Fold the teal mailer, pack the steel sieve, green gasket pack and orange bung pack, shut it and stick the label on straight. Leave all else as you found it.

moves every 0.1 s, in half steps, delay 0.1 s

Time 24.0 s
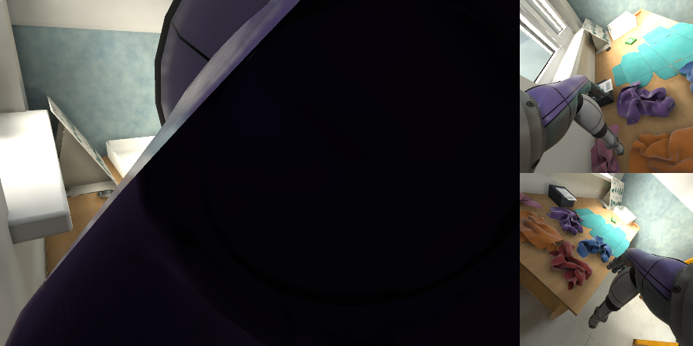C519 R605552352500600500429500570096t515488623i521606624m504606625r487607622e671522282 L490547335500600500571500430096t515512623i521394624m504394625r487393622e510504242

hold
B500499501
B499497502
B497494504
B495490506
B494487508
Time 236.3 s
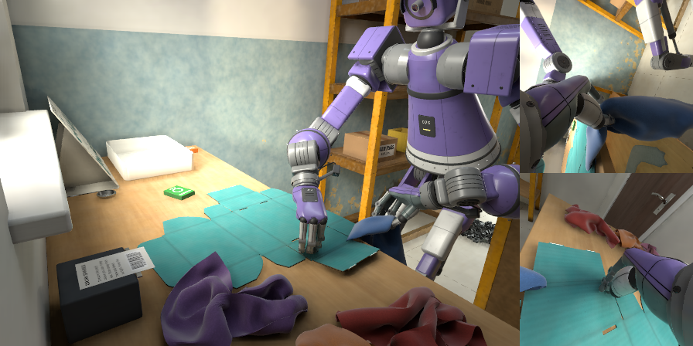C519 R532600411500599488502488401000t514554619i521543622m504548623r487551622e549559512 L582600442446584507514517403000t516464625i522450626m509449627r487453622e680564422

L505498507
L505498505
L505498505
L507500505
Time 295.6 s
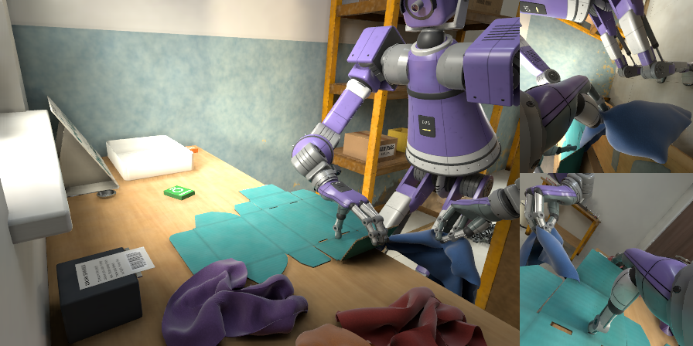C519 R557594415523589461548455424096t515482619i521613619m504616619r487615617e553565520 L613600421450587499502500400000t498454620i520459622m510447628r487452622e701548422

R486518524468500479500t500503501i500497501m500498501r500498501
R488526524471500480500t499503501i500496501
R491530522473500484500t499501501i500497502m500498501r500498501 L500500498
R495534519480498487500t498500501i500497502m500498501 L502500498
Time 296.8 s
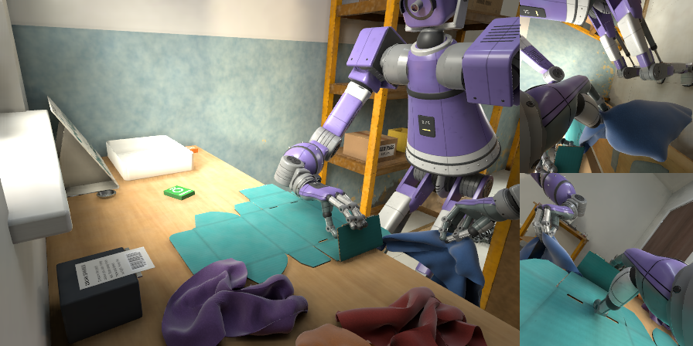C519 R551596423530581450543442431080t517515624i521610621m504610622r488611619e555568527 L616600421450587499502500400000t498454620i520459622m510447628r487452622e703547424

Rt498489503i500484505m500488503r500499500
Rt498486503
Rt498489502i500485503m500486502r500499500 L500500498
Rt498492500i500487501m500489501
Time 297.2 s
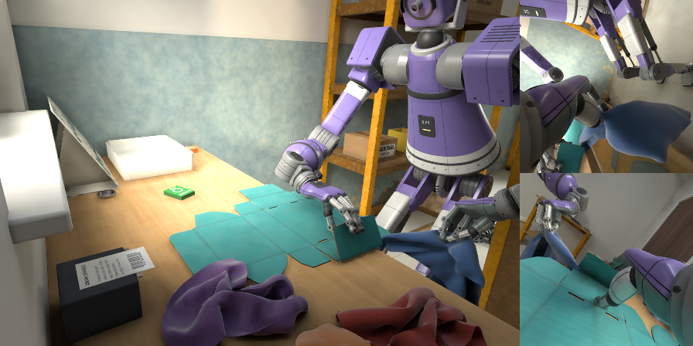C519 R550596424528583453544445429061t518521626i521596626m504597625r488610619e554568528 L616600421450587499502500400000t498454620i520459622m510447628r487452622e703547424

Rt498493499i500489500
Rt498501498i500482499m500486499
Rt498500499i500483499m500487499
Rt498501499i500484499m500488499
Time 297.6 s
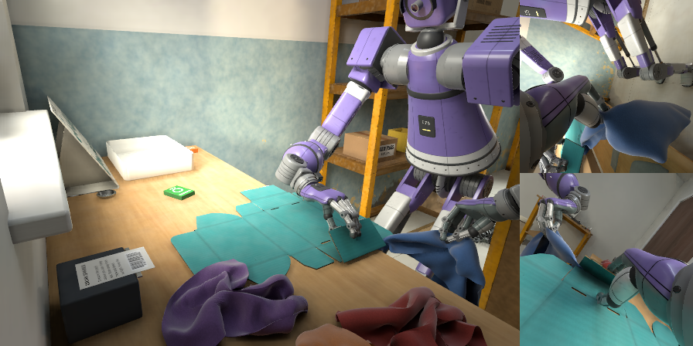C519 R551598424529583453544445429037t517531622i521582626m504583625r488610619e555568527 L616600421450587499502500400000t498454620i520459622m510447628r487452622e703547424

Rt499499501i500487499m500491500
Rt499493502i500492499m500494500r500501500
Rt499490503m500497500
L498508502
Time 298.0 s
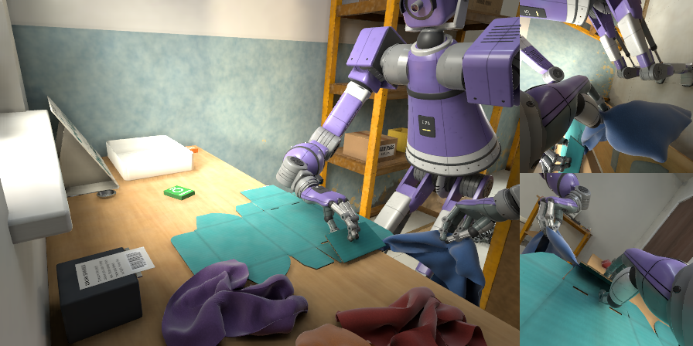C519 R552599423529583452543444430029t517533621i521577625m504577625r488611619e556569527 L616600421450587499502500400000t498454620i520459622m510447628r487452622e703547424

L492546515499496508500
L488582528500494514500
L490578530500494514500
L497554521499496508500
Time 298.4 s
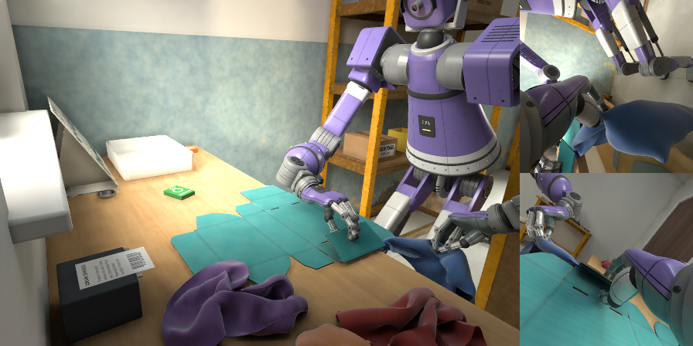C519 R552599423529583452543444430029t517533622i521577625m504577625r488611619e556569527 L613613425443582497506500400000t498454620i520459622m510447628r487452622e702553431

L504532514499498504500
L509514509
L513508506
L517506504
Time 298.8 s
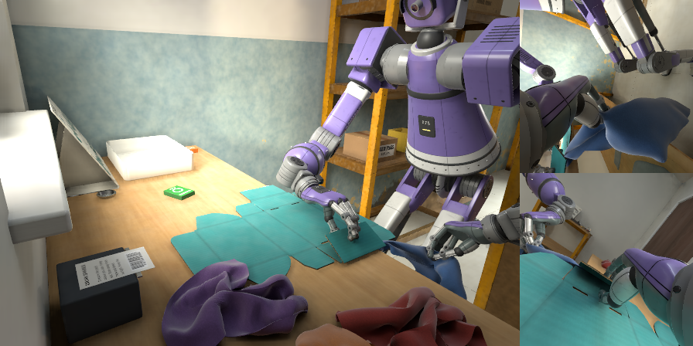C519 R552599423529583452543444430029t517533621i521576625m504577625r488611619e556569527 L614617427441581496507500400000t498454620i520459622m509447628r487452622e703554435

R500514502t499493502i500493500m500495500r500499500 L520504499
L522504497
L518504499
Rt498493502i500494499m500496499r500501500
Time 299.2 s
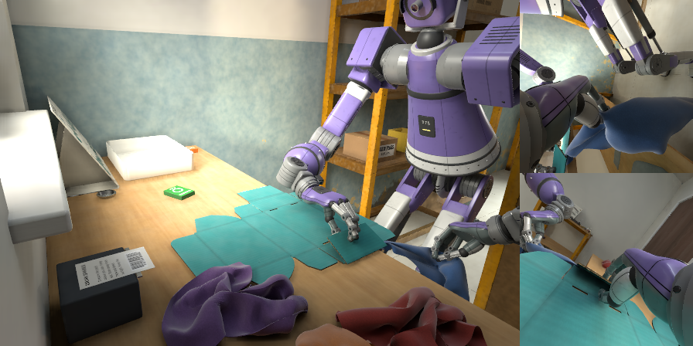C519 R552599423530583452544444430025t518535621i521574626m504575626r488610619e556569527 L617617427441581496507500400000t498454620i520459622m509447628r487452622e705553436

hold
hold
Rr500499500
Ri499495499
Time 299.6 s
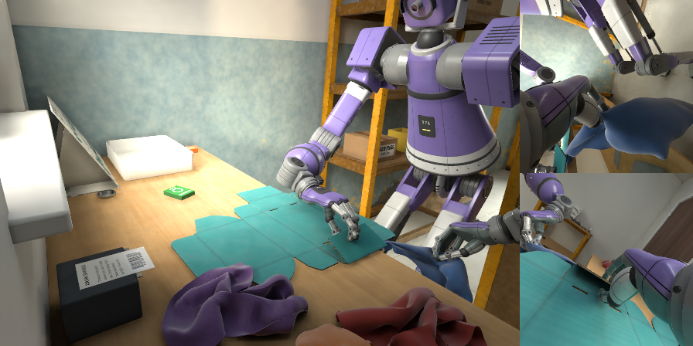C519 R552599423530583452544444430024t518535621i522573625m504574625r488611619e556569527 L617617427441581496507500400000t498454620i520459622m509447628r487452622e705553436

hold
Rr500501500
hold
hold
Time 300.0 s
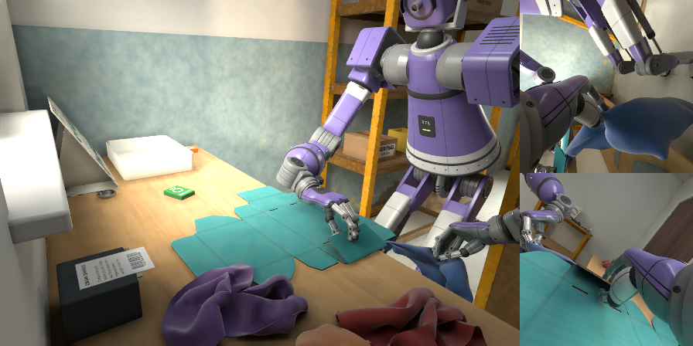C519 R552599423530583452544444430024t518535621i521573625m504574625r488611619e556569527 L617617427441581496507500400000t498454620i520459622m509447628r487452622e705553436

hold
hold
L498500498
L490498498
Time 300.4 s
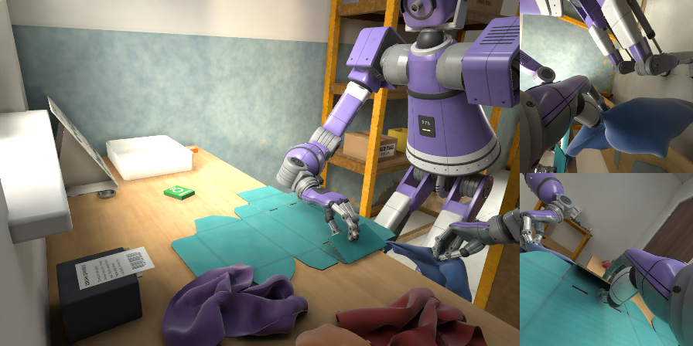C519 R552599423530583452544444430024t518535621i521573625m504574625r488611619e556569527 L617617427441581496507500400000t498454620i520459622m509447628r487452622e704553435

R498510500502500502500 L487496496
R498508500505498503500r500499500 L490496498
R500500498516498510500 L494498499
R501494496524498514500e467476495
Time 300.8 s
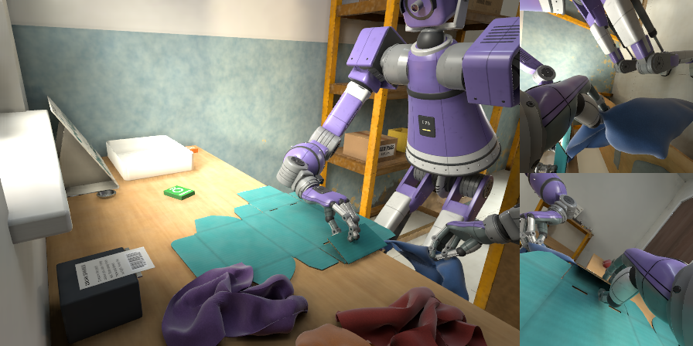C519 R552599423528586456546448428024t518533622i521572625m504573625r488610619e555568526 L614617427442581496507500400000t498454620i520459622m510447628r487452622e703554434

R503488493531498519500t498495502i500495500m500497500
R503488493534498521500i500496500
R499492496531500519500t499498500i500498500m500499500r500492502
R498500500525500516500t499494501i500502500m500501500r500477503
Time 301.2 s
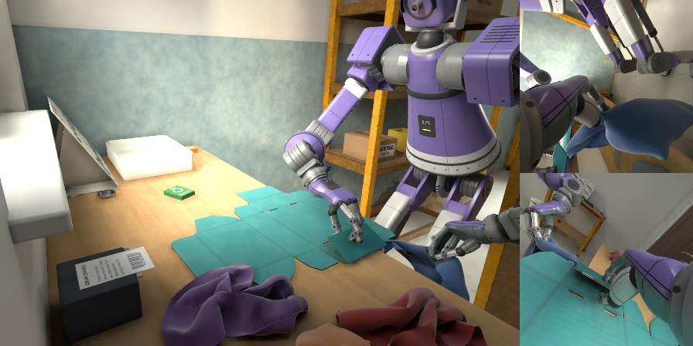C519 R552597422515596477552472420028t516528623i521570625m504572625r488608620e547561522 L614617427442581496506500400000t498454620i520459622m510447628r487452622e703554434

R498502502520500513500t499490501i500506500m500504500r500471502
R498506502516500510500i500506500
R500510502511500506500m500502500r500487499
R500512500509500505500m500501501
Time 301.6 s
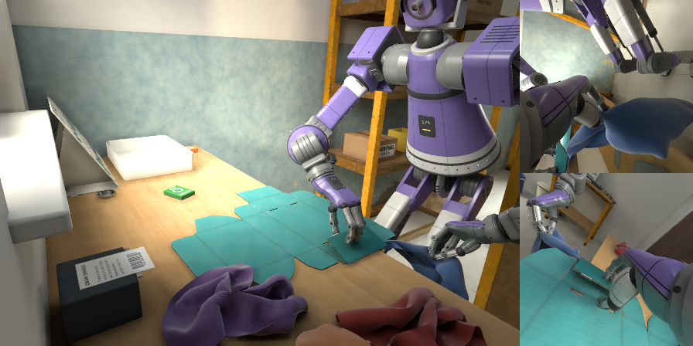C519 R552597423508599487554485417042t515519624i521576625m504576624r488579622e545559519 L614617427442581496506500400000t498454620i520459622m510447628r487452622e703554434

R502516500509500503500r500497500
R502518500507500503500
R502516500i500499500
Rm500503502
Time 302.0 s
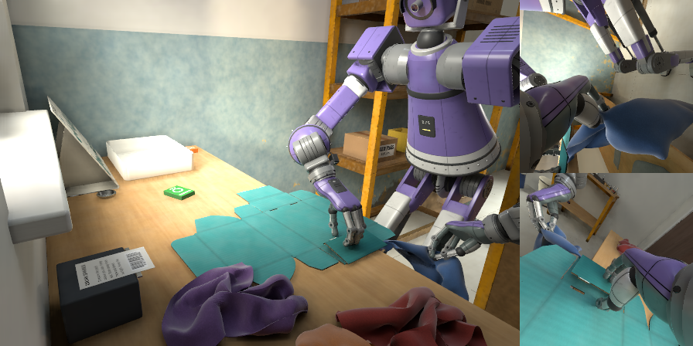C519 R552598423505599490554489417042t514518624i521576625m504574624r488576622e545558518 L614617427442581496506500400000t498454620i520459622m510447628r487452622e703554434

hold
Rm500504503
Rm500505503
R500514500
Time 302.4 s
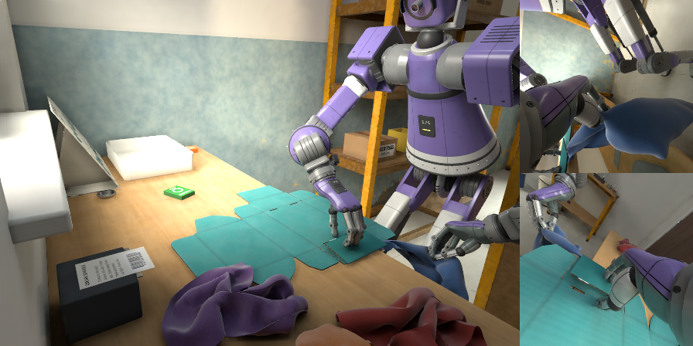C519 R552598423505599490554489417041t515518624i521575625m504573624r488576622e545558518 L614617427442581496506500400000t498454620i520459622m510447628r487452622e703554434

R502520500m499506503
R502524502m499507503 L500500498
R502528502m499508503
R500530502t501500500m499509503
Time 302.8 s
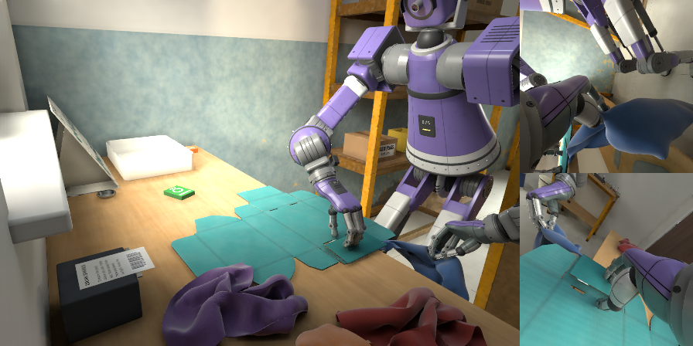C519 R552599423505599490554489417041t514518624i521575625m504573625r488576622e546558518 L614616427442581496506500400000t498454620i520459622m510447628r487452622e703554434

R500532502m499510503
hold
R502532502m499510503
hold
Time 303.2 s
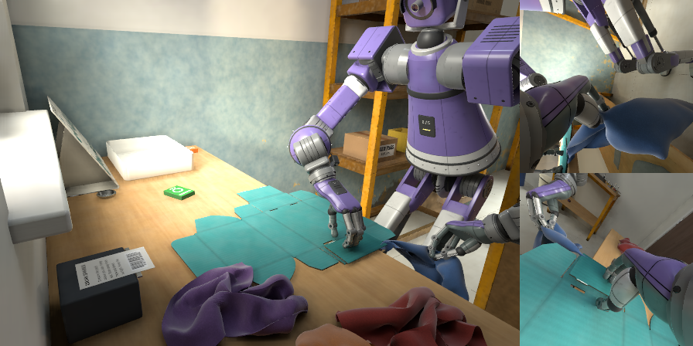C519 R552599423505599491554490417042t515518624i521575625m504574625r488576622e546558518 L614616427442581496506500400000t498454620i520459622m510447628r487452622e703554434

Rt501499501
Rm499510502 L500500500
R502534502 L505492505500498500500
Rm499510502 L509482509500494500500
Ri500501500 L512478512500492500500
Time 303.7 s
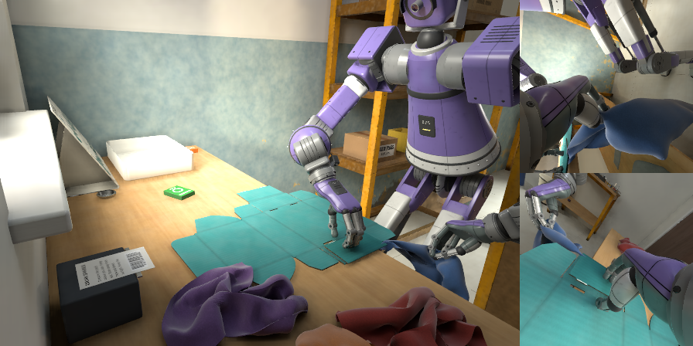C519 R551599423504599491554490417044t516518624i521575625m504578625r488576622e546558517 L615615428442581495508500400000t498454620i520459622m510447628r487452622e705553435

Rt500499501 L510480513500494500500
Ri499500500m500504501 L507490507500496500500
Rt500504500i500497500m500499500 L502498500
Rt500506500i500496500m500497500
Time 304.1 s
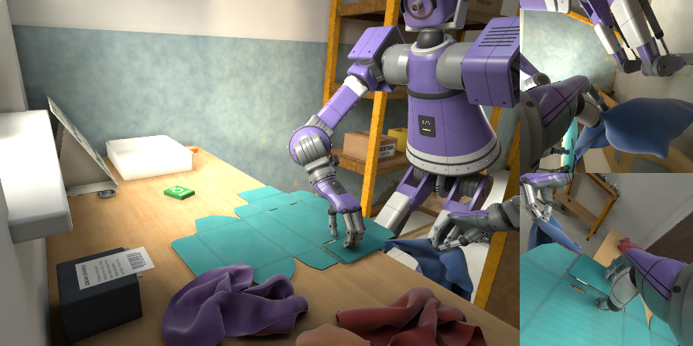C519 R551599423505599491554490417044t516518624i521576625m504579625r488576622e546558517 L617612430442581492512499401000t498454620i520459622m510447628r487452622e707551438

Rt500507500
hold
hold
Rt500506500i500497500 L504502499
